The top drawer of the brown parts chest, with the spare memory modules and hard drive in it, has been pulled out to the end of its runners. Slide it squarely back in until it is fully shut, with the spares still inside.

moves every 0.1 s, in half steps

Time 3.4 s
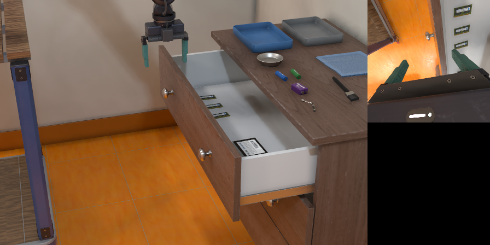C528 R482686689500600500596500527110e401531683

R500500500500500500488
R498500499501502498500
R498498493504506498476
R497496485505512497500
R494496475509518495467
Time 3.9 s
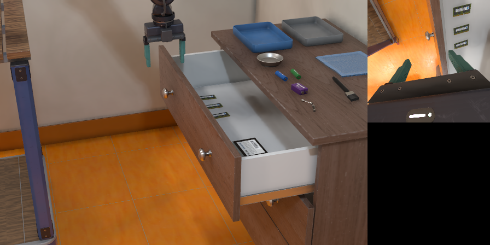C528 R482685688501600501597499524086e401530682

R493494467513526493500
R492494458519534489488
R493494454521538489500
R494494449523540487488
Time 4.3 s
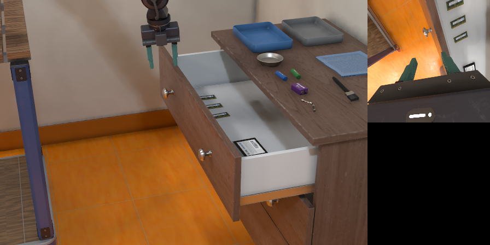C528 R481685682507599510599492507061e400527672

R497498446521540489500
R499500446523540487487
R499504446523540487500
R502506446523542487488
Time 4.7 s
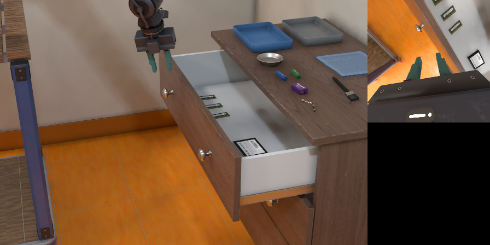C528 R480685673517597519598486483036e397526656

R504512447523542487500
R507516447523542487488
R507522449523540487500
R507526452523540487488
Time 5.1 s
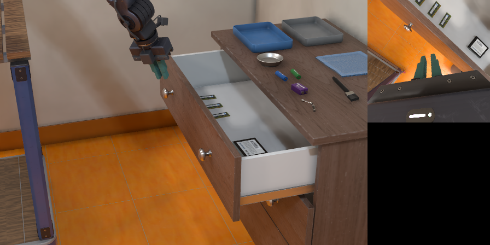C528 R481687665529592526590483459012e395529637

R510530455523540487500
R511534457523542487500
R513538462521542486500
R513540464521542486500
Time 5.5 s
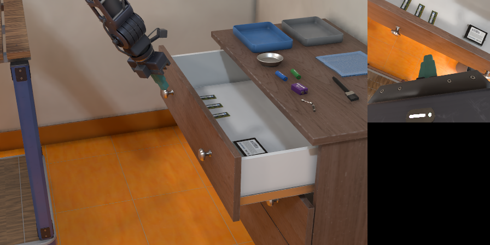C528 R483693658542586529576484437000e392539614

R513544467523540487500
R514544470523540487500
R514546473523540487500
R514548476523540487500
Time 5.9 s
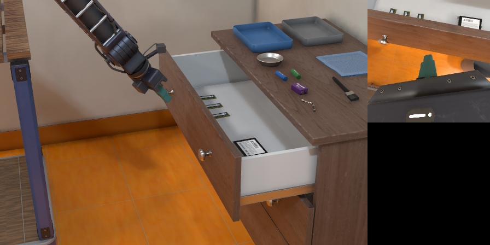C528 R485700653554579528559488420000e386558590

R515548478521540486500
R515546481520538488500e451658398
R512540484519536489500e456644420
R511536489516530490500e462628439
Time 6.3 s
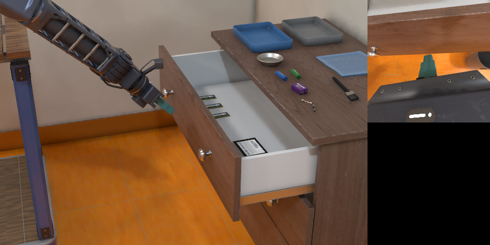C528 R487708649565573524539495408000e379583572

R507528491513524493500
R505520494511518493500
R502512497
hold
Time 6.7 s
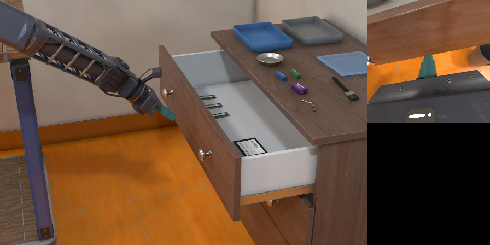C528 R488712648570569520528500404000e375597566

R502502501
hold
hold
R510500503
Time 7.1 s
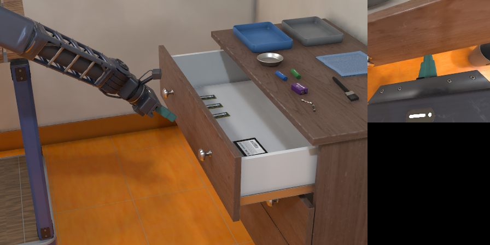C528 R488712648570568520527500404000e374598566

R520500503
R534500502
R543500501
R548500500
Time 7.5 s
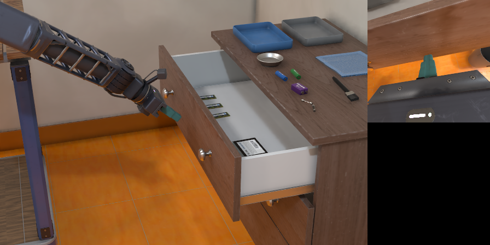C528 R493712648570568520528500404000e377598568

R550500504
R552498508
R557498512
R572498519
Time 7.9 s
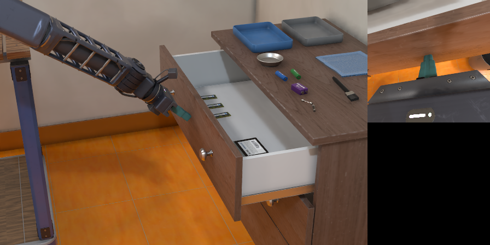C528 R500712649570569520528500404000e383597573

R593498525
R607498529
R620498532
R626498534
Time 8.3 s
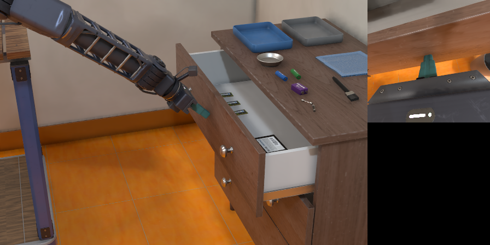C528 R516712653570569521528501404000e394595585

R628498535
R619498533
R609498530
R594498526
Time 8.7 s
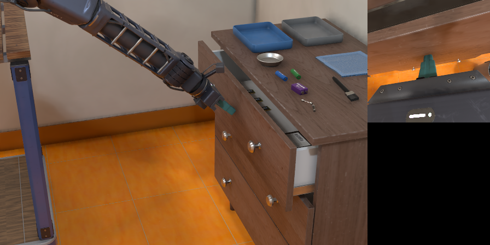C528 R535713659570569520528500404000e406594603

R579498522
R562496518
R547496514
R531496509
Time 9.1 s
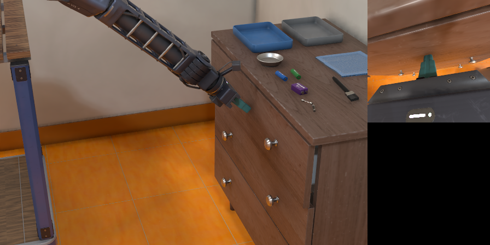C528 R545713662570569520528500404000e413593616

hold
hold
hold
hold
R510496503
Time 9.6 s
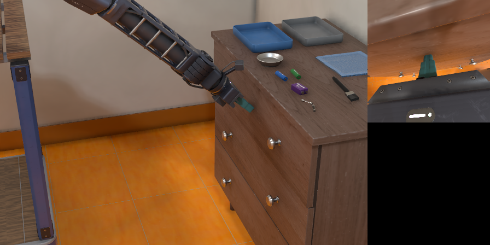C528 R547713662570569520527500404000e414593619

R515496504
R518496506
R521496506
R521496506
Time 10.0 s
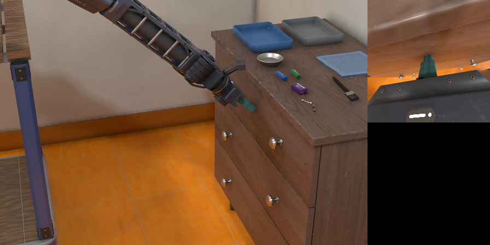C528 R548713662570569520528500404000e415592621

R522496507
R527496508
R500498500501500498500
R500498500500500497500
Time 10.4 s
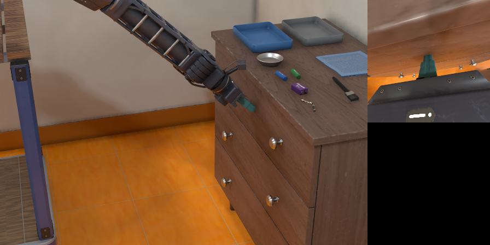C528 R548712662569569520528501404000e415591623

hold
hold
hold
hold
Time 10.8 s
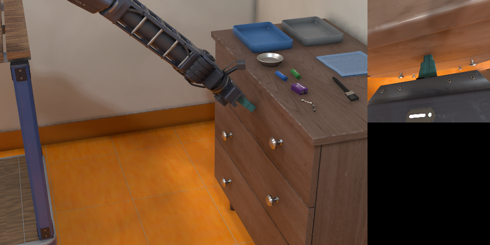C528 R548712662570569520527500404000e415592621

R479498494501500498522
R456496488501500498540
R425490476501500498540
R404478473500500500540
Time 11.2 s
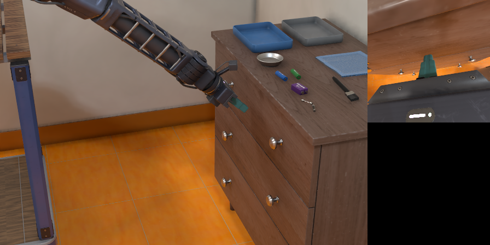C528 R540712660570568520527500404008e411594611

R391464470500500500540
R388454470500500500540
R401454473500500500540
R422458479500500500540
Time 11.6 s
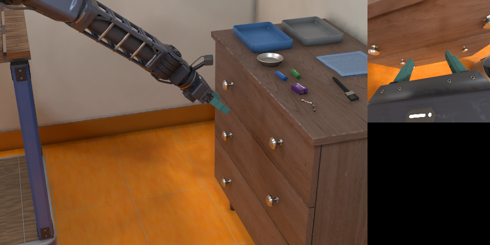C528 R523705655571568519527500404090e398590592

R452472487500498500531
hold
R491496498
hold
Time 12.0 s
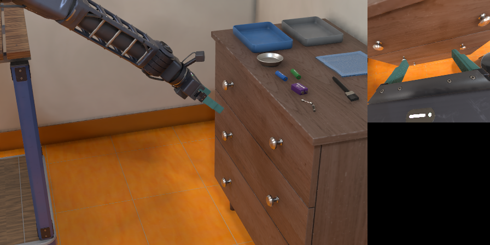C528 R519702654570568520528500404110e394587587

hold
hold
hold
hold
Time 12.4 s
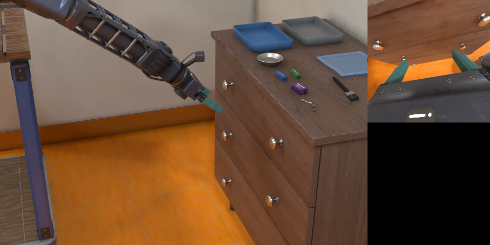C528 R519702654570568520528500404110e394587587

hold
hold
hold
hold
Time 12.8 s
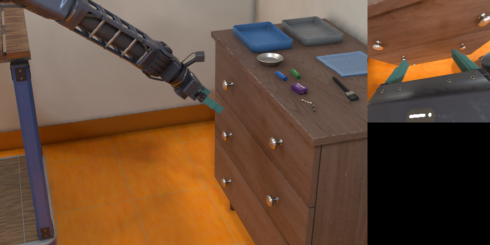C528 R519702654570568520528500404110e394587587

done
